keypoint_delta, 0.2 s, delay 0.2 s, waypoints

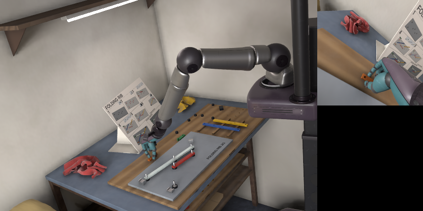R -200 873 1480, 0 100 0, -77 0 64, 5, tips 15 32 125, 16 60 125, 6 44 72, -10 40 64, -21 39 58. Base. Camera 1661, -7 38 92, 98 18 0

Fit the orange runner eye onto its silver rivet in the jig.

R506445486498501507501501495t500504499i500498500m500500500r500500500l500500500 B500500500
